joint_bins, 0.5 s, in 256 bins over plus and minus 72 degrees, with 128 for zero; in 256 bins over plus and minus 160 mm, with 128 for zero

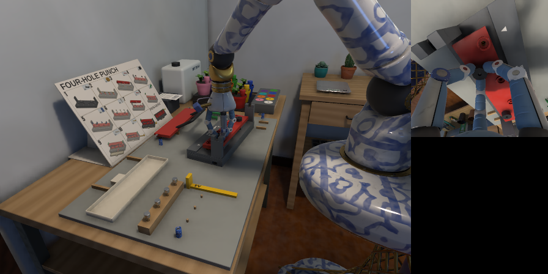R joints -26 37 -46 112 37 47 24, 478 -72 82, -1 1 -100, 43 -90 -1, 18, tips 0 -16 146, 16 6 146, -14 11 145. Torso joints 521. Base. Camera 262 648 453, 32 -83 -45, -94 -34 -3

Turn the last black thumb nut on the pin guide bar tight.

127 129 126 128 130 129 137 5 128 129 127 126 129 127 128 125 127 128 128 128 128
